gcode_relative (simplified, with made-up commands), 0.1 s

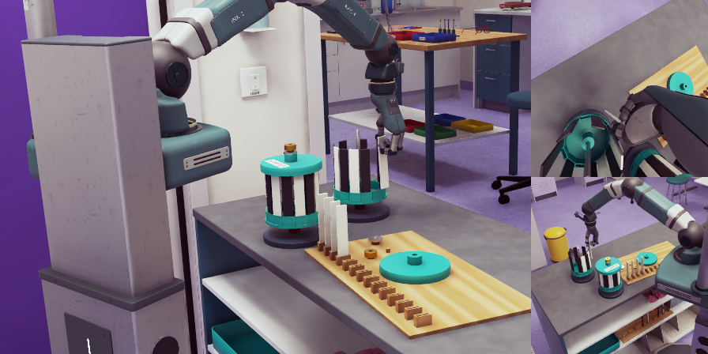R 695 -39 190, 15 58 -80, -19 -77 -60, 0, tips 20 51 119, 22 58 97, 4 61 103. Base. Camera -900 -1119 628, 71 65 -25, 66 -75 -6

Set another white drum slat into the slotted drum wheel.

G91 G1 X-0.5 Y3.1 Z-0.6 A-0.1 B0.0 C0.3 S0.0
